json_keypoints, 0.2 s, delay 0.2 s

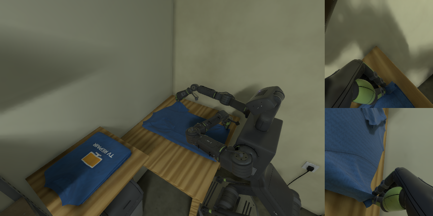R 735 -326 861, 52 -24 -82, 43 90 0, 0, tips 15 38 125, 22 51 126, 4 47 126, -12 47 122, -27 49 109. L 227 -272 834, 1 -8 -100, 12 99 -8, 0, tips 16 -40 124, 23 -52 126, 3 -49 125, -12 -47 121, -28 -49 109. Base. Camera 64 775 1745, 50 -62 -60, -79 -61 -2
{"right": {"points": [673.5, -296.8, 960.2, 731.1, -334.6, 861.4, 739.6, -316.5, 861.5], "thumb": [15.3, 37.9, 125.4], "index": [21.6, 50.7, 125.8], "middle": [3.7, 46.8, 125.8], "ring": [-12.0, 46.7, 121.8], "little": [-27.4, 48.7, 109.5]}, "left": {"points": [225.9, -261.8, 953.6, 228.1, -261.8, 833.2, 225.7, -281.6, 834.8], "thumb": [16.0, -40.0, 124.2], "index": [23.1, -52.2, 126.3], "middle": [3.3, -48.9, 125.2], "ring": [-12.3, -47.2, 121.2], "little": [-27.9, -49.0, 108.9]}, "base": [0.0, 0.0, 0.000]}

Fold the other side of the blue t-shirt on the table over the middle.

{"right": {"points": [666.9, -264.4, 995.3, 727.7, -304.0, 899.2, 735.3, -285.6, 898.5], "thumb": [16.5, 55.5, 119.1], "index": [20.4, 40.3, 121.9], "middle": [4.3, 42.5, 123.3], "ring": [-12.0, 46.8, 121.9], "little": [-28.0, 49.4, 109.3]}, "left": {"points": [224.9, -242.5, 969.4, 227.0, -247.1, 849.1, 224.7, -266.8, 851.5], "thumb": [19.1, -68.7, 109.9], "index": [19.2, -31.7, 117.1], "middle": [4.2, -41.7, 120.7], "little": [-27.8, -49.0, 108.9]}}
